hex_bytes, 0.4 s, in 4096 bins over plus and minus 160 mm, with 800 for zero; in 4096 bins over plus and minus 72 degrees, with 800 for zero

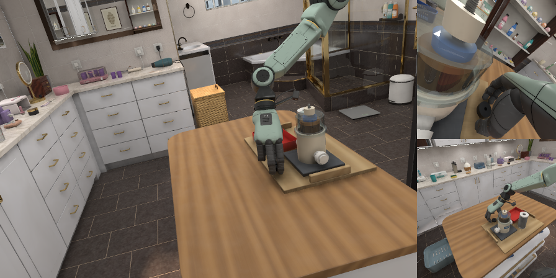R 127 456 798, 0 100 0, -19 0 -98, 50, tips 20 21 149, 31 90 150, 8 90 150, -13 49 79. Camera 1271, -7 39 92, 98 18 0

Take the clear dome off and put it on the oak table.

8027F666A8008008009277FF8138008007EF8008007F4800800800800
